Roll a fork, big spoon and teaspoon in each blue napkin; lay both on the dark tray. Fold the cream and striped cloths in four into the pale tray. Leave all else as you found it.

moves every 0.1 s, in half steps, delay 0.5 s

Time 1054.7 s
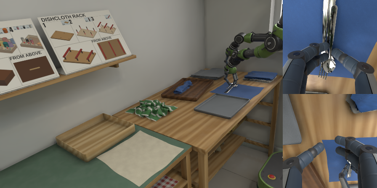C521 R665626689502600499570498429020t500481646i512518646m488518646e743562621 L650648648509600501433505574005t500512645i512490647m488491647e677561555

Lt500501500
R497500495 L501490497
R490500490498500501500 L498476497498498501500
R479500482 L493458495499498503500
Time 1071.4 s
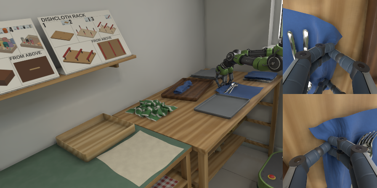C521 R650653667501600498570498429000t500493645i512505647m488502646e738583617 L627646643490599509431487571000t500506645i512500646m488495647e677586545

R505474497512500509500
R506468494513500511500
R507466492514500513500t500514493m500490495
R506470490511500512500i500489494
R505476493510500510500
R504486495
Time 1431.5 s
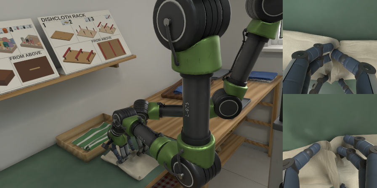C521 R472654473501600499572499431036t500473645i512534647m488520646e570594449 L457648449501600500426500567000t500511642i512498644m488499645e521600369

Rt500506499m500499499
Rt500506499
Rt500506499
Rt500505500m500499500
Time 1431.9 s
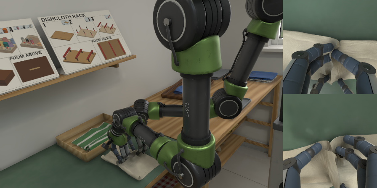C521 R472654473501600499572499431032t500476646i512533646m488517647e570594449 L457648449501600500426500567000t500511642i512498644m488499645e521600369

Rt500505500
R507504496t500505500
Rt500506500
Rt500507500
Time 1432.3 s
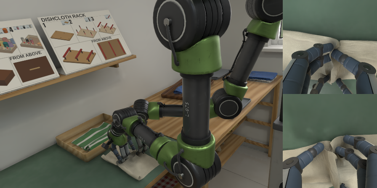C521 R472654473501600499572499431027t500481646i512533646m488517647e570594449 L457648449501600500426500567000t500511642i512498644m488499645e521600369

R505506497t500507499
Rt500508499
Rt500508499
Rt500507499
Rt500507499
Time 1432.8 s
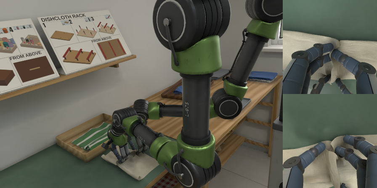C521 R472654473501600500572499431024t500484646i512533646m488517647e570594449 L457648449501600500426500567000t500511642i512498644m488499645e521600369

Rt500507499
hold
Rt500503499m500498500
Rt500508496i500494500m500493498
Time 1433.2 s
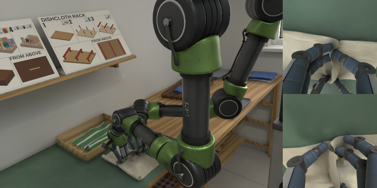C521 R472654473501600500572499431019t500489646i512533646m488516647e570594449 L457648449501600500426500567000t500511642i512498644m488499645e521600369

Rt500514492i500488498m500488496
R505500497t500516491i500486498m500486495
R504498500
Rt500511495i500493499m500488496
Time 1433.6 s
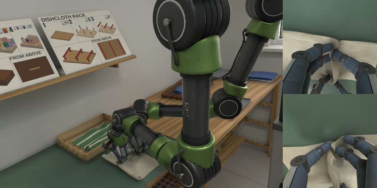C521 R472654473501600500572499431014t500494646i512533646m488516647e570594449 L457648449501600500426500567000t500511642i512498644m488499645e521600369

Rt500511495m500487496
Ri500497499m500486495
R502498499t500511494i500497499m500485495
Rt500512494i500497499
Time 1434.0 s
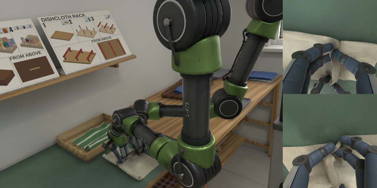C521 R472654473501600499572499431000t500501642i512524645m488513646e570594449 L457648449501600500426500567000t500511642i512498644m488499645e521600369

hold
Ri500497499m500484494
Rm500483494
Rt500511493
Rm500482494
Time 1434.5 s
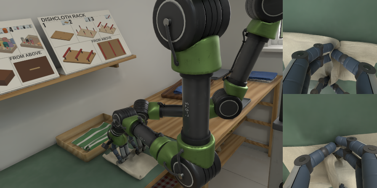C521 R472654473501600499572498431000t500503642i512518644m488514646e570594449 L457648449501600500426500567000t500511642i512498644m488499645e521600369

Ri500499500
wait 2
R502498499i500499500
R502494499501500502500 L502498499
R503490498 L502496499
R503484498i500499500 L502496499501500502500
R503482498501500502500 L502494499
R503480496 L502494499
R503480496501500502500m500482493 L502492499
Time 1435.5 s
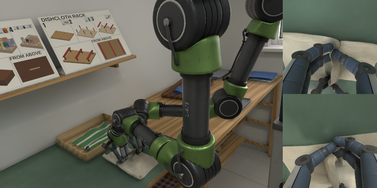C521 R472653473501600499572498431000t500504643i512515643m488514647e570594449 L457648449501600500426500567000t500511642i512498644m488499645e521600369

R503480496 L502492499
R503478498 L500492500
R503478498 L501490502
R503478498 L501488502
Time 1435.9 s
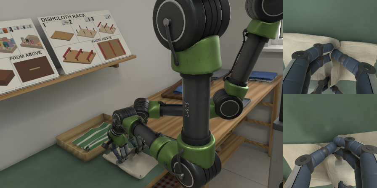C521 R472651473500600500572499431000t500504643i512515644m488513647e571594448 L456648449500600500426500567000t500511642i512498644m488499645e521600369

R503480496 L501488502
R503480496 L502486499
R503480496 L502484499
R503480496 L502482499
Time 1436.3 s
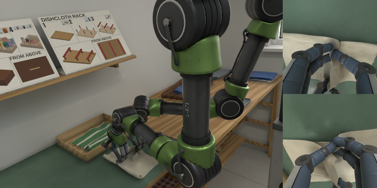C521 R473648472500600500572500431000t500504643i512515644m488513647e571594448 L456647449500600500426500567000t500511642i512498644m488499645e521600369

R503480496 L500482500
R503484498 L500484500
R503486498 L500488500
hold
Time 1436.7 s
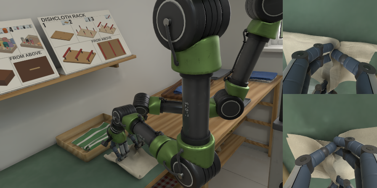C521 R473645472500600500572500431000t500504643i512515644m488513647e571594448 L456645450500600500426500567000t500511642i512498644m488499645e521600369

hold
hold
hold
R502492499 L503490501
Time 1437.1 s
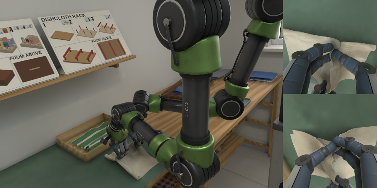C521 R473642471500600500572500431000t500504643i512515644m488513647e571594448 L456642450500600500426500567000t500511642i512498644m488499645e521600369

R502482499503500501500 L503480501501498502500
R502468499504500503500 L503468501
R503458501 L503460501502496503500
R503452501504500503500 L504452500
R501448502504502503500 L504448500502496503500
R501444502505500504500 L503444501505498504500
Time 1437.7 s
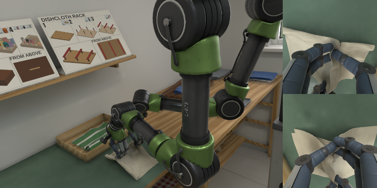C521 R473642471500600500572500431000t500504643i512515644m488513647e571594448 L456642450500600500426500567000t500511642i512498644m488499645e521600369

R501442502506500506500 L501444502506498506500
R499440503507498508500 L501442502507498508500
R499440503507498508500 L501442502507498508500
R498440505507498508500 L499442503507498508500
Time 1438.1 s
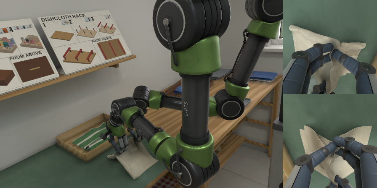C521 R473636471499600502572502431000t500504643i512515644m488513647e571594448 L456636450499600501425498566000t500511642i512498644m488499645e520600370

R498442505507498508500 L498442505507498508500
R497446506508498507500 L497446506507498508500
R495448507509500509500 L496450509508498510500
R492452511510500510500 L494456510509498511500
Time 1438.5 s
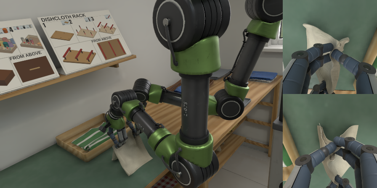C521 R473627472496600505572506431000t500504643i512515644m488513647e571594447 L456627450496600504424494565000t500511642i512498644m488499645e520600370

R490456515512500514500 L492458514511500515500
R487458518513498516500 L489460518513500516500
R485460522516498516500 L485462522514500517500
R481462527516500516500 L480464525514498517500
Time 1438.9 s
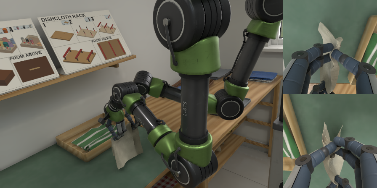C521 R472618473492599508573512432000t500504643i512515644m488513647e570594447 L455618451491599508424488564000t500511642i512498644m488499645e520599371

R475464530516500516500 L475466530514498517500
R471466534514500517500 L471468534514498517500
R469470538513500516500 L469472538514500517500
R467472539513500516500 L467474539513500516500
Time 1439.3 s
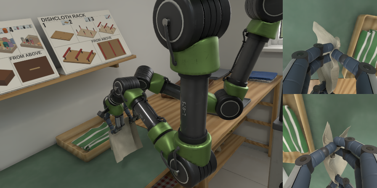C521 R470611475485598514572521433000t500504643i512515644m488513647e570594447 L454612453484598513425480563000t500511642i512498644m488499645e519599372

R469474538514500513500 L469478538513500516500
R472480532511498512500 L473482533511498512500
R478484526510498510500 L478486526509498511500
R486490517 L488492516
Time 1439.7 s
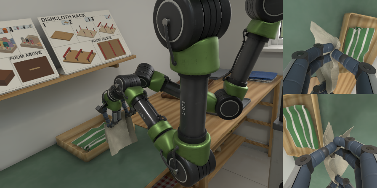C521 R466605480476595522570533436000t500504643i512515644m488513647e569594447 L449606458475595520427468560000t500511642i512498644m488499645e519599373

L495496507
hold
hold
hold
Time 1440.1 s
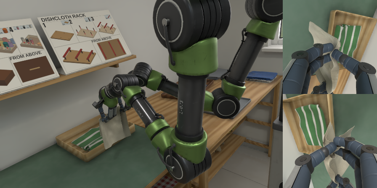C521 R460601486469591529567542439000t500504643i512515644m488513647e567593449 L444602464467591526430458557000t500511642i512498644m488499645e517599376

hold
hold
hold
hold
